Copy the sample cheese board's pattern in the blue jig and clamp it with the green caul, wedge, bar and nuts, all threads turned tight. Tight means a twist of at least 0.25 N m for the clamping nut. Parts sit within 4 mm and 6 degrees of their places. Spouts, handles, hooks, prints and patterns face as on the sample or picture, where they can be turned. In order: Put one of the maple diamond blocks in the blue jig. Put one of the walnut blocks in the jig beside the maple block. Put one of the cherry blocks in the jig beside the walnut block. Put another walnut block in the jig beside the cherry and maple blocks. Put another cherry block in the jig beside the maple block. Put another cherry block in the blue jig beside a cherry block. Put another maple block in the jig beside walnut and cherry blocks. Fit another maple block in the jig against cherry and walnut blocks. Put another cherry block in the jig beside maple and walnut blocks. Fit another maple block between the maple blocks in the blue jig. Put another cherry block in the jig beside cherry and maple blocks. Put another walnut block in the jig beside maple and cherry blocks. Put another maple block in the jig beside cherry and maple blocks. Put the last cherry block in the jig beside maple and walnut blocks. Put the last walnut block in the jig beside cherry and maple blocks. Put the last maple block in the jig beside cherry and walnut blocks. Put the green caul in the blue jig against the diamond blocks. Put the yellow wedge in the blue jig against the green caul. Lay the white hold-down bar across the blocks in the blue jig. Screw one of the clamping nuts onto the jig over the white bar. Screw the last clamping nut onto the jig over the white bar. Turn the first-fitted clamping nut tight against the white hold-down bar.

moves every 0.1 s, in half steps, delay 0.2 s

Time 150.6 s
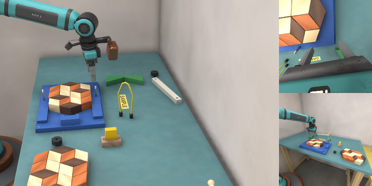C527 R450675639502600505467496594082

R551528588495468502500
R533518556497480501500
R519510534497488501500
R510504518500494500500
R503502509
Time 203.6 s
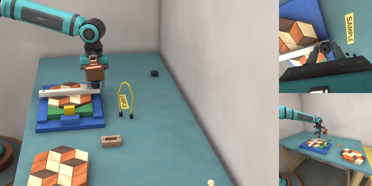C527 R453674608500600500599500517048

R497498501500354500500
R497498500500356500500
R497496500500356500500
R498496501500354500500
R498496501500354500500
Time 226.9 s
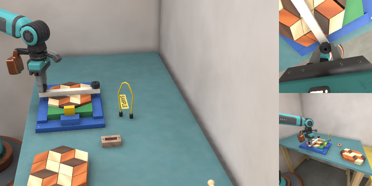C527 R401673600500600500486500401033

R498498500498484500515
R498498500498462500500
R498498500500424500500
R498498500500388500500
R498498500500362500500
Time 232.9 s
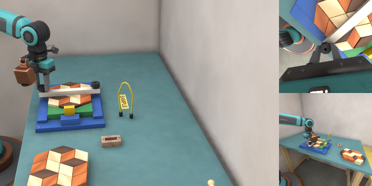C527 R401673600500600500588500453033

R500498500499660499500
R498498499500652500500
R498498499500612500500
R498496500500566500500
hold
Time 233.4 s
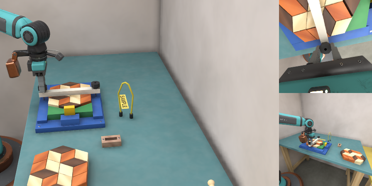C527 R401673600500600500498500400033

hold
hold
hold
R498498500498486500515
R498498500498464500500
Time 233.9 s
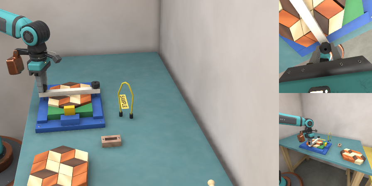C527 R401673600500600500486500401033

R498498500498426500500
R498498500500390500500
R498498500500362500500
R498498500500348500500
R498498499500344500500
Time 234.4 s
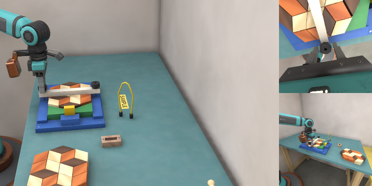C527 R401673600500600500523499403048

R498498499499342502500
R497498500499342501500
R498498501497342500500
R498498501499342498500
R498498500500342500500
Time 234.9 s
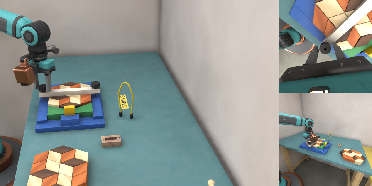C527 R401673599500600500595500469048

R498498500500340500500
R498498500500340500500
R498498499500342500500
R497498500500342500500
R497498500500342500500
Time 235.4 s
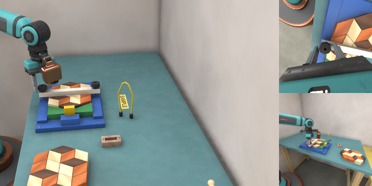C527 R401673600500600500575500566048

R497498499500342500500
R497498499500342500500
R498498500500342500500
R498498500500342500500
R498498499500342500500
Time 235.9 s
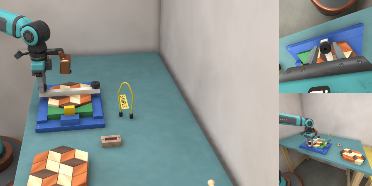C527 R401673600500600499481501598048

R498498499500342500500
R498498499500342500500
R498498501500342500500
R498498501498342501500
R498498500498340500500
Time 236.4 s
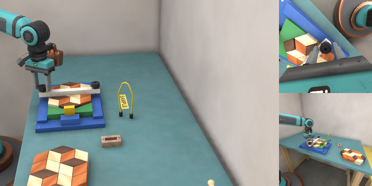C527 R401673599501600500403501524048

R498498500498348502500
R498498500500386502500
hold
hold
hold
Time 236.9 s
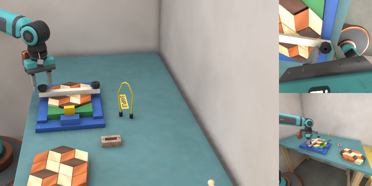C527 R401673600500600499417500444048

hold
hold
R498500499500516500474
R498500499500536500500
R498500499500576500500
R500500500501610498500
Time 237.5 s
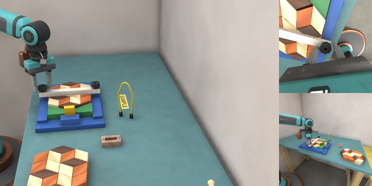C527 R401673600500600499421500439038

R500500500501638498500
R500500500501652498500
R498500500500658498500
R498500500500658498500
R498500500500658498500
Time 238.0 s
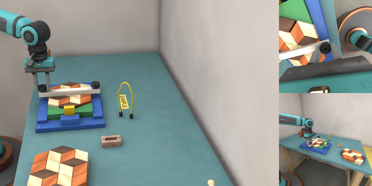C527 R401673599500600499400500501033

R500500500499658498500
R500500500500658497500
R500500500500658497500
R500500500499658497500
R500500500499658497500
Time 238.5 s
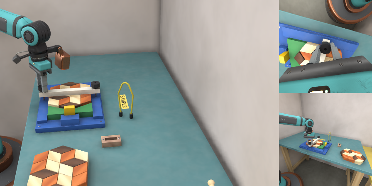C527 R401673599499600500450500586033

R500500500498658498500
R500500500498658498500
R500498500499658498500
R500498500499660498500
R500498500499660498500
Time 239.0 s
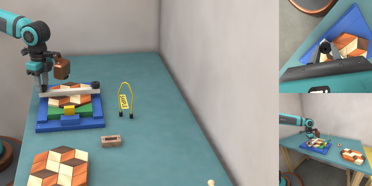C527 R401674600500600500557500582033

R500498500498658499500
R500498500498658499500
R498498500498658500500
R498498500498658500500
R498498500498658500500
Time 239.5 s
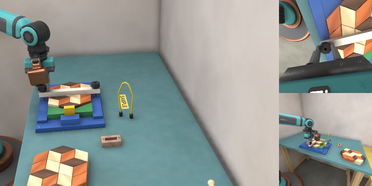C527 R401674600500600500600500503033

R500498500500658500500
R500498500500658500500
R500498500500658500500
R500498500500650500500
R500498500500612500500
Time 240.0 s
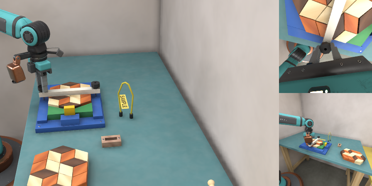C527 R401674600500600500545500410033

R498498500500568500500
hold
hold
hold
hold
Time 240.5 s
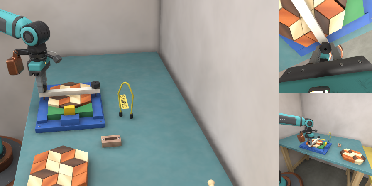C527 R401674599500600500487500401033

R498498500500484500515
R498498500500464500500
R498498500500424500500
R498498500500388500500
R498498500498362500500
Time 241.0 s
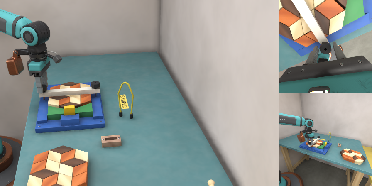C527 R401674600500600500492500400048

R498498500498348500500
R498498499498344499500
R498498499500342500500
R499498499499342501500
R498498501498342501500
